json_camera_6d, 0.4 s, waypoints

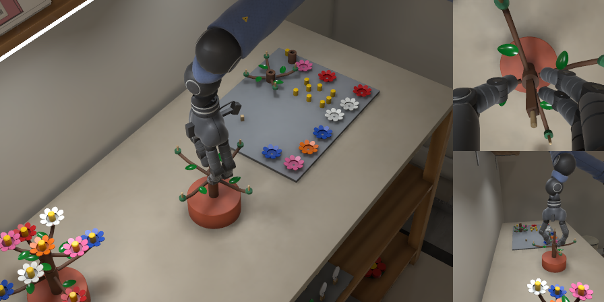R -34 36 1726, 5 71 71, 50 59 -63, 30, tips 0 -27 176, 15 26 178, -15 26 178. Base. Camera 1390, -3 -70 -71
{"arm": {"position": [-0.034, 0.036, 1.726], "rotation": [0.864, -0.387, 0.322, 0.500, 0.592, -0.632], "gripper": 0.030, "thumb": [0.000, -0.027, 0.176], "index": [0.015, 0.026, 0.178], "middle": [-0.015, 0.026, 0.178]}, "base": [0.000, 0.000, 0.000]}

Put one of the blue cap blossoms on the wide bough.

{"arm": {"position": [-0.037, -0.033, 1.657], "rotation": [0.864, -0.386, 0.322, 0.500, 0.592, -0.632], "gripper": 0.030, "thumb": [0.000, -0.028, 0.176], "index": [0.015, 0.026, 0.178], "middle": [-0.015, 0.026, 0.178]}, "base": [0.000, 0.000, 0.000]}
